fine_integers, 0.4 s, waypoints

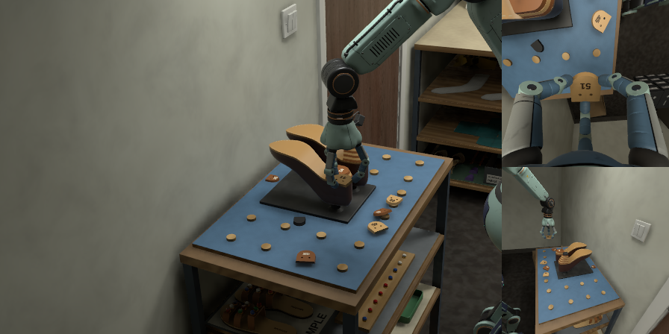R 386 275 207, -1 1 -100, -81 59 2, 45, tips 0 -30 146, 26 15 146, -27 15 146. Base. Camera -188 1582 1001, 47 -75 -47, -86 -50 -7
38610,27455,20730,14171,-27978,-231,4472,0,-3000,14592,2597,1546,14603,-2695,1504,14586,0,0,0

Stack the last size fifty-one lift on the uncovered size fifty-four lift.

42101,20462,20790,3908,-30972,-80,3027,0,-2092,14295,1327,785,14064,-1380,770,14124,1,25,0
